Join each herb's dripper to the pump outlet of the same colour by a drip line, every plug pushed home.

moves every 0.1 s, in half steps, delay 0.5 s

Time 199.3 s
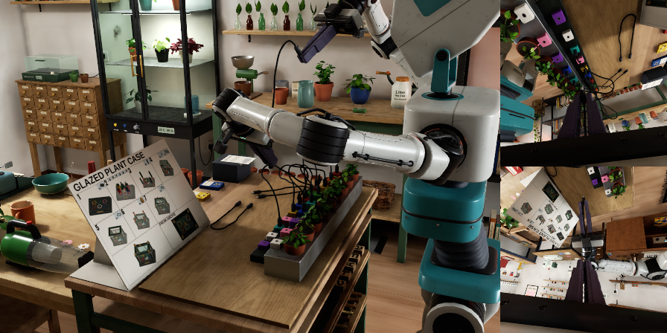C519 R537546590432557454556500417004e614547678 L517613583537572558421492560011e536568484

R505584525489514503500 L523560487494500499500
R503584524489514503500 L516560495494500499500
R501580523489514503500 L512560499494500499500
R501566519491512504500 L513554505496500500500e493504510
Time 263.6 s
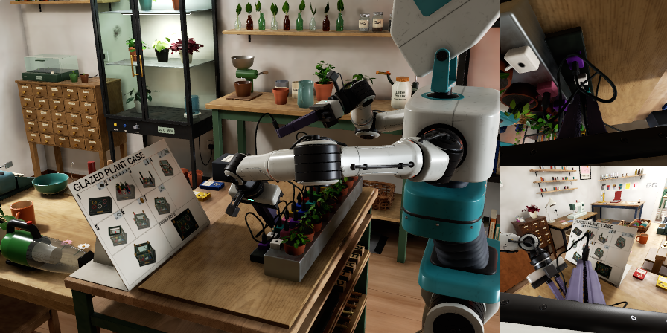C519 R521597600410534472479523595004e602614679 L516654581530578555412500548011e534578484

L501512498
L501514498
L500514500
L500514500
L500512500
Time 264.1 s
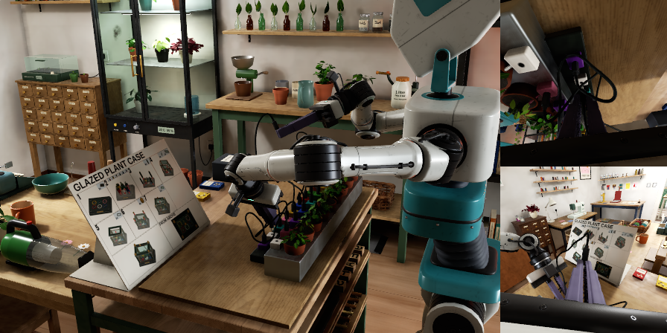C519 R521597600410534472479523595004e602614679 L516655581530578555412500548011e534579484

hold
hold
L498504499
hold
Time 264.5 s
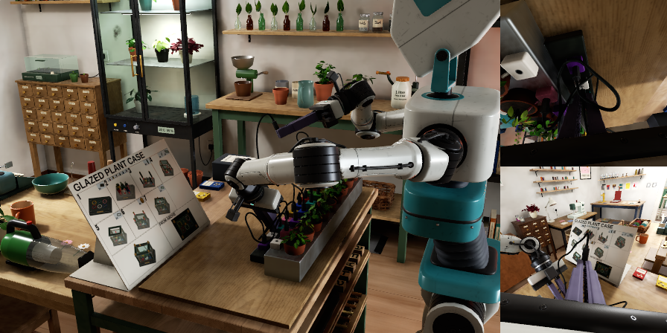C519 R521597600410534472479523595004e602614679 L516658581530578555412500548011e534580484

hold
L498512499
L498520499
L498520499
L498520499
L498520499
L498524499
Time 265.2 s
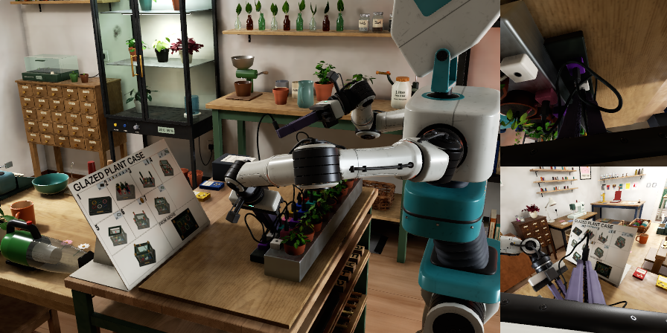C519 R521597600410534472479523595004e602614679 L517659581531577555412500548011e533580484

hold
hold
L498516499
L500510500
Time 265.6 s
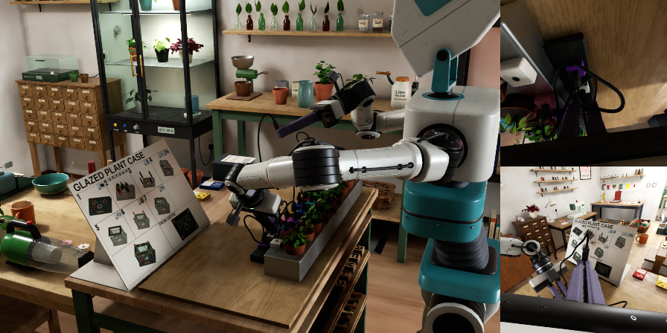C519 R522597600410534472479522595004e602614679 L517660581531577556412500548011e533581484

hold
L500508500
hold
hold
L498504499
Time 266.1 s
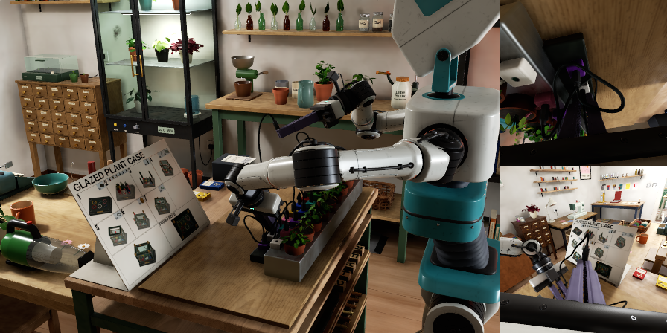C519 R521597600410534472479523595004e602614679 L516660581531577555412500548011e533581484

L498500499499500502510
L498500499499500502509
hold
L498498499500500500500
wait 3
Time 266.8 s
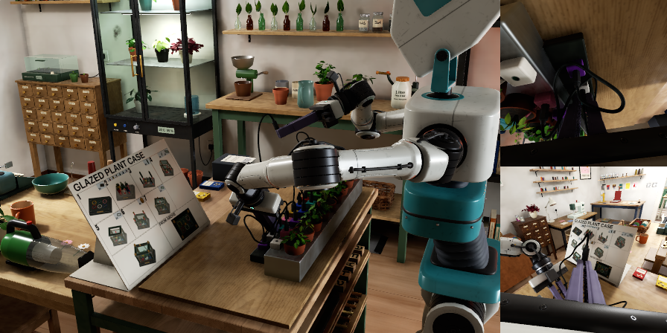C519 R521597600410534472479523595004e602614679 L517660581530578555412500548011e533581484

L499496497
L496488491
L491474482
L486460475500500500512
L483446468498500499500
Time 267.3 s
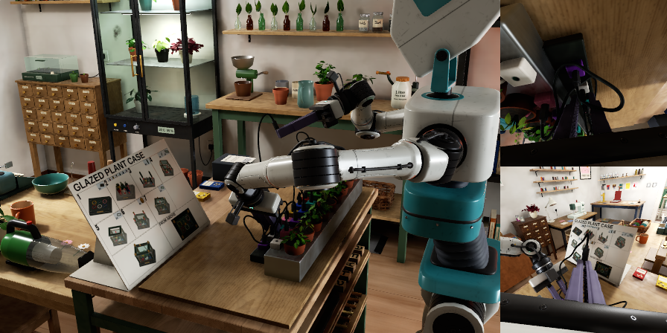C519 R521597600410534472479523595004e602614679 L516660581530578555412500548020e533581484

R500502500 L480432465495498497500
R497506496497502501500 L482420470489496494500
R492514494496502503500 L485412481483496489500
R485526490496502503500 L488410496474494484500e489446546
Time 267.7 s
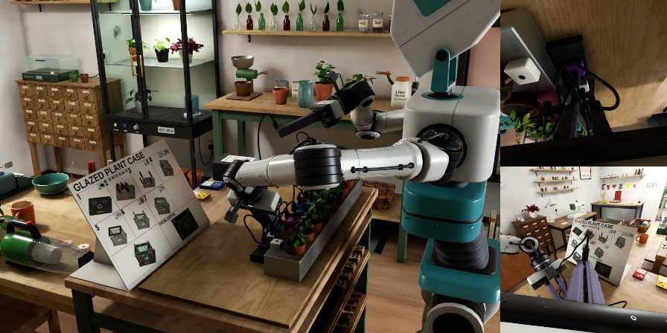C519 R521597600410534472479523595004e602614679 L515656578530578555412500548020e535579481

R478538486494504503500 L487412511468490483500e484434573
R472550481491506504500 L485414528465488484500
R470556475490506506500 L486420540464488483500
R471552478492504507500 L488430548468490488500
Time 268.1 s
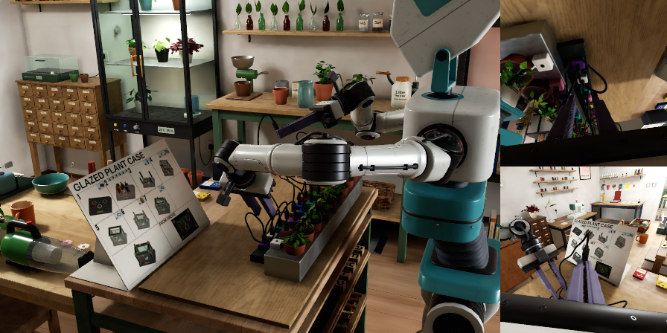C519 R521598599410533473480524595004e602616679 L511639571531580551411505546032e537573480

R475544482493504505500 L492444550475492491500
R484530487 L497462544485494494500
R491518491497502501500e501508494 L501480537493496496500
L502492526496498498500
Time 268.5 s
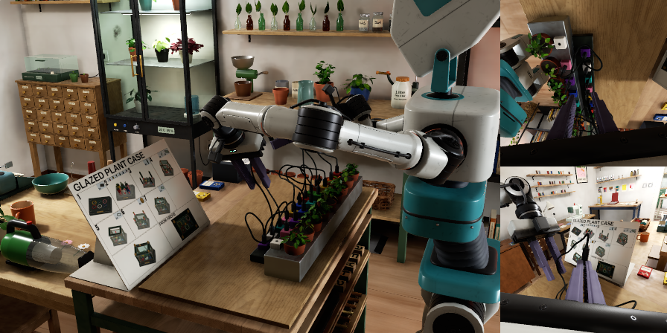C519 R515607596408529474483528594004e602625673 L507620575538586534410526535032e533560501

R498502499 L503500515
hold
hold
L500500500
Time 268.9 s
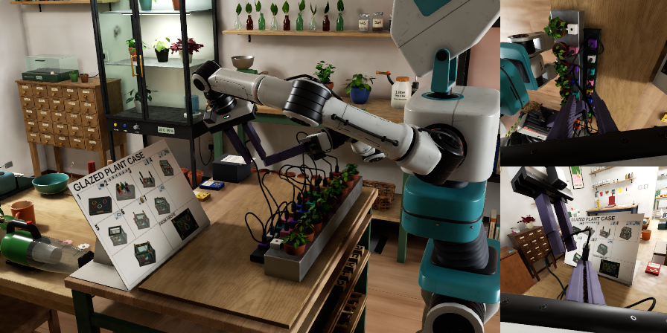C519 R511616592406525475484532593004e604631669 L506608585542588522410537524032e532556520

hold
hold
L502502505
L503504511
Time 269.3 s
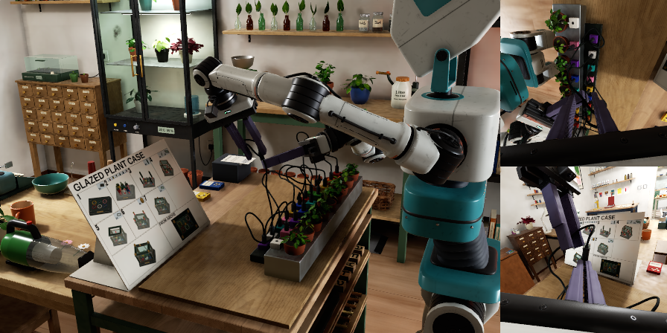C519 R510617592406525476484532593004e604631669 L507608588543588521411538524032e532556522

L509506518
L510506523
L509506525
L509504525
L506502519
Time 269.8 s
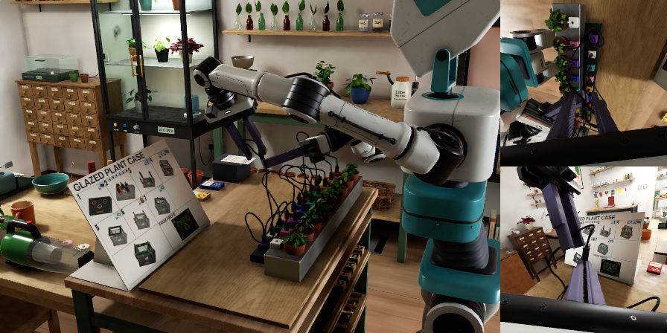C519 R510617592406525476484532593004e604631669 L507608589543588521410538524032e532556523

L503502511
hold
hold
L500500500499502502467
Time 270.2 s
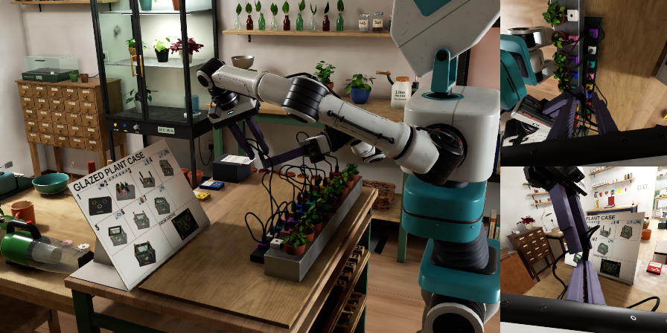C519 R510617592406525476485532593004e604631669 L509610594543588521411538524032e532557526

hold
L500500500500500500500
hold
hold
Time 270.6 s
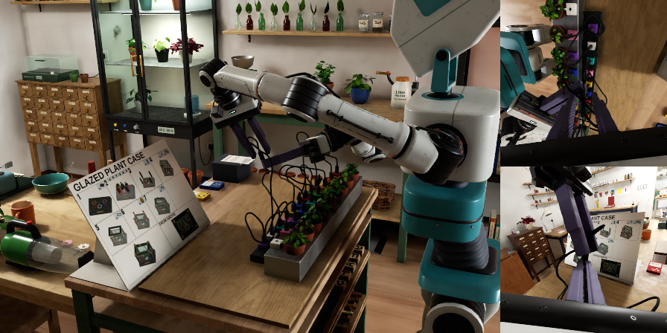C519 R510617592406525476484532593004e604631669 L510610596543588521411538524032e532557527

hold
hold
hold
R500500500500500500520
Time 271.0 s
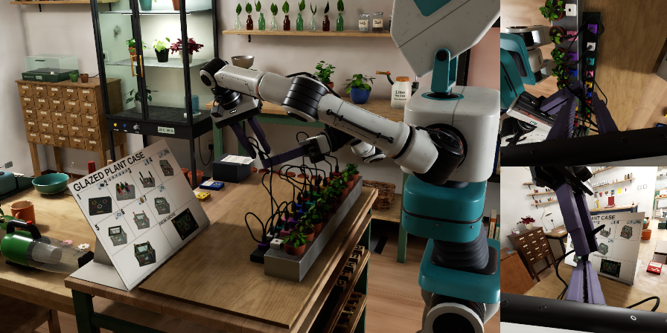C519 R510617592406525476484532593004e604631669 L510610596542588521410537524027e532557527

hold
hold
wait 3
R502500501 L500498500
R505498503 L499496502
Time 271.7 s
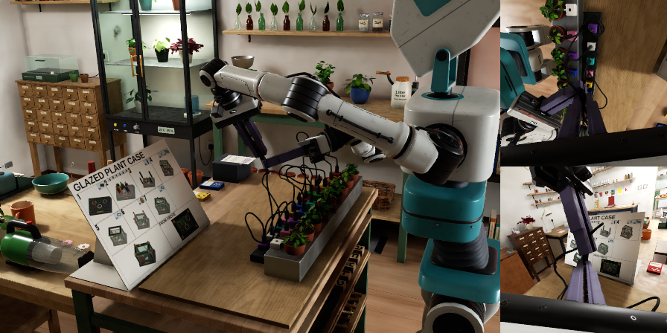C519 R510617592406525476484532593004e604631669 L510610596543588521411538524011e532557527

R512496504 L499492502
R520494506 L498490499
R526492511 L499490486502502501500
R526488523 L501494464505504503500
R527482539500500500540 L505500439510508507500
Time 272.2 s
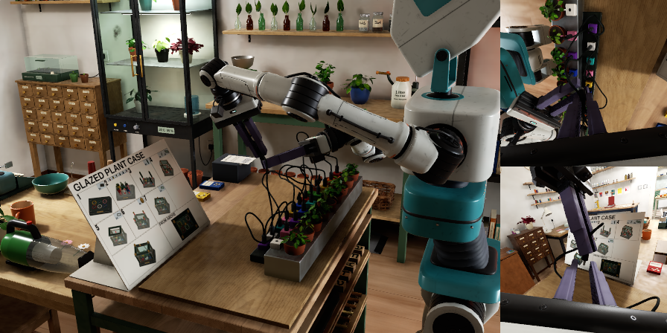C519 R511617592406525476484532593024e604631670 L510610596542588521410537524011e533557527

R525478552500500500540 L510506417513512509500
R518474568500500500540 L513514403515516510500
R514470584500500500540e555460567 L513522398517518511500
R511468590502500501535 L509528401516518513500
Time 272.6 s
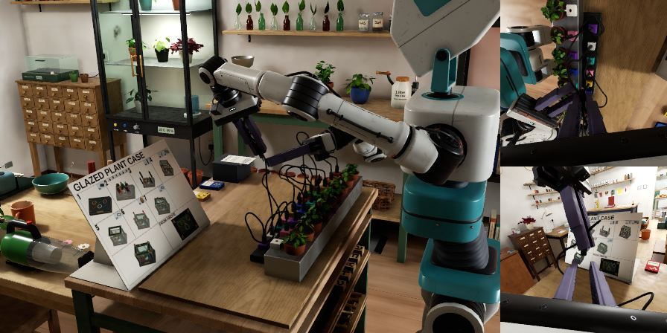C519 R515615594406525476484532593024e607631673 L509608594542588521411537525011e533556523

R510466591 L506538404516518513500e533532395
R510470584500500500500 L503548413516518513500
R508476570 L503558427515518515500
R504482552 L501570446513516514500
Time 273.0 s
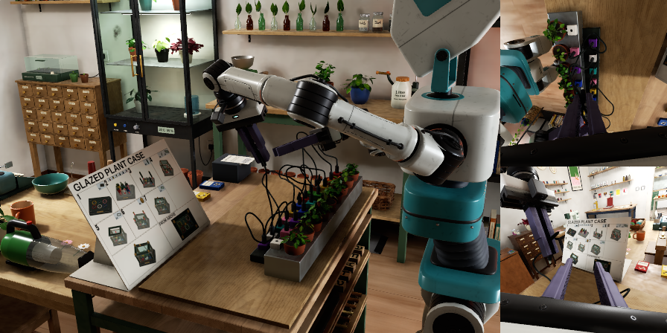C519 R520610607406525475484533593066e617626685 L511610575538589527411526538011e536557496

R502488535 L501582469511512510500
R500494518 L506584489507508508500
R498498508 L512574504
L517556511501502503500
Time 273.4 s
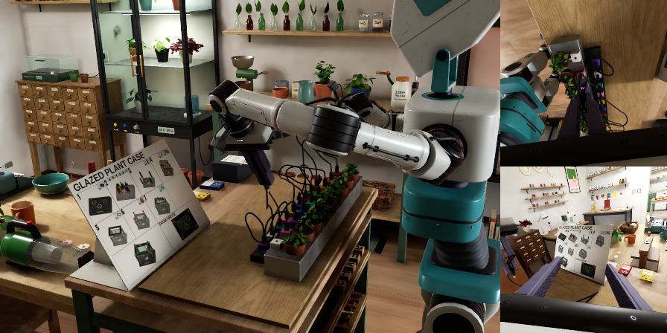C519 R523603627406525476484532593090e631617696 L513620554532588534415511552011e543566474

L522536514
L520520513
R501500498 L513508509
L507502504
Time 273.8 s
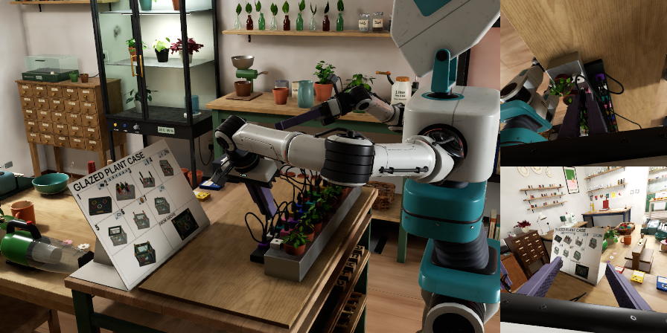C519 R523601633406525475484532593090e635615698 L514637549529588538420501560011e545574468

L504500502
hold
L500500500
hold
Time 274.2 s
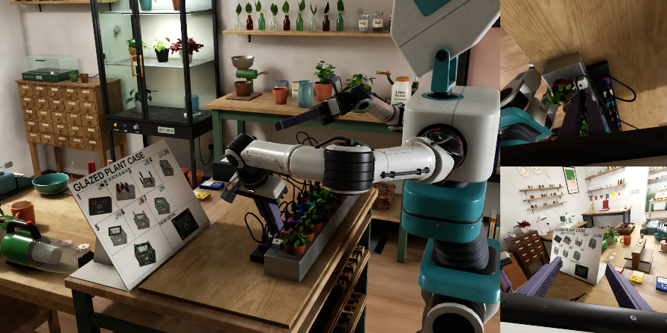C519 R523601633406525476484532593090e635615698 L518645552528588538420500560011e545576468

L499504497
L499508497
L499512497
L501514498
L500514500
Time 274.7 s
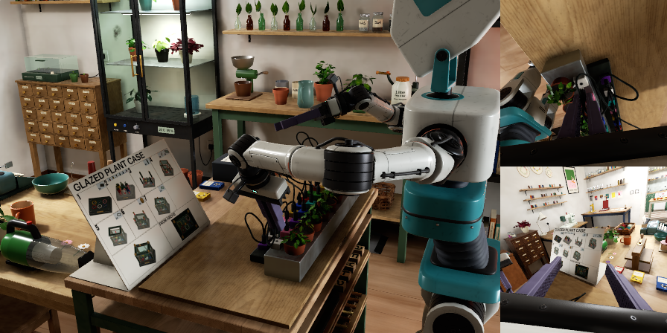C519 R523601633406525476484532593090e635615698 L519645552528588538420500560011e546576468

L500512500
L500510500
hold
hold
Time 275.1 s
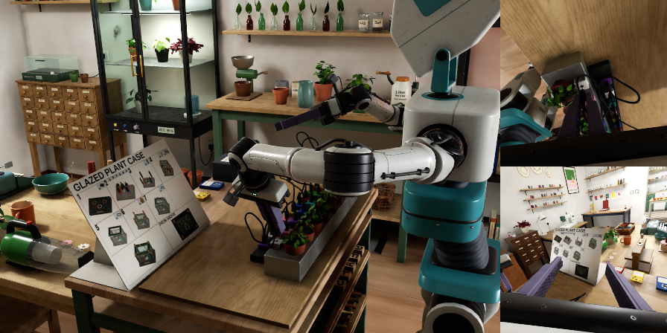C519 R523601633406525476484532593090e635615698 L519647551529588538420500560011e546577467

L502512501
L502520501
L502520501
L502520501
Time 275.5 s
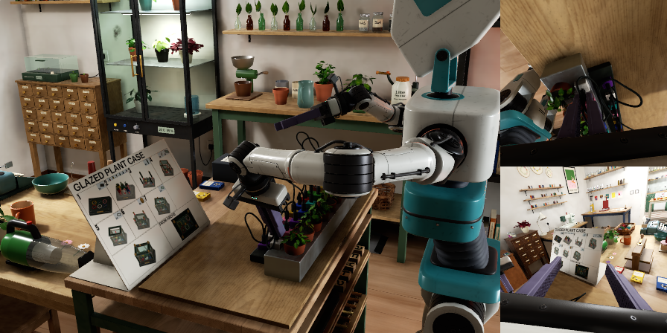C519 R523601633406525476484532593090e635615698 L519649551528588538420500560011e545577467

L502520501
L502524501
hold
hold
L502516501
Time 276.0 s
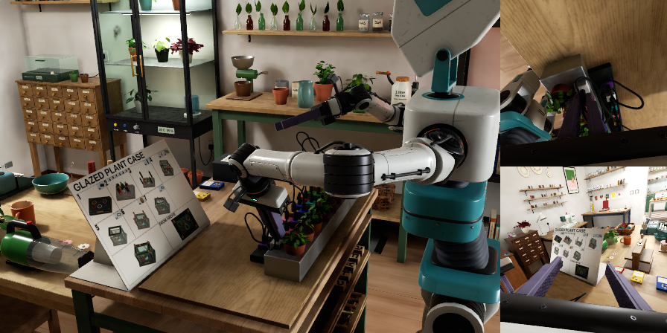C519 R523601633406525476484532593090e635615698 L519650551528588538420500560011e545578467

L502510501
R497500501 L502508501
hold
hold
hold
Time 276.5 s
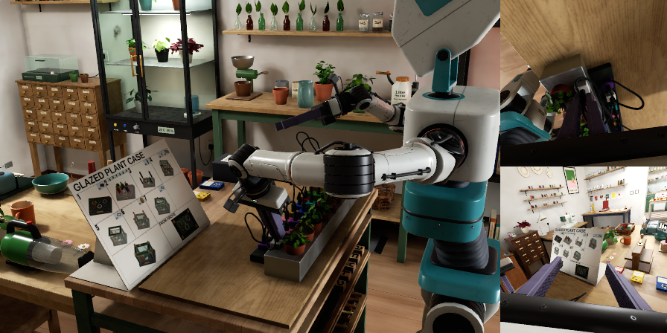C519 R524600633406525476484532593090e635615698 L519650551528588539420499560011e545578467

L501504503
L501500503500500500510
L502498501500500500505
hold
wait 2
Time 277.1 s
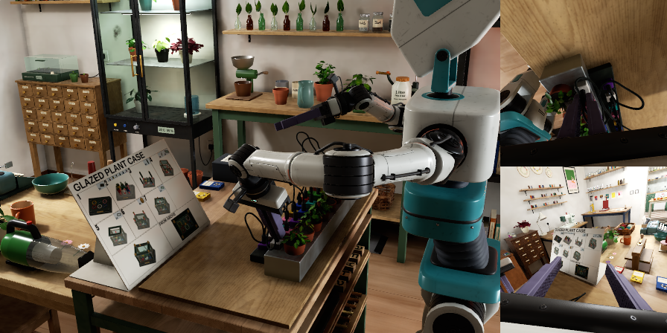C519 R523600633406525476484532593090e635615698 L519650551528588538420500560011e545578467

L496496498
L496488495
L492474489
L487460482
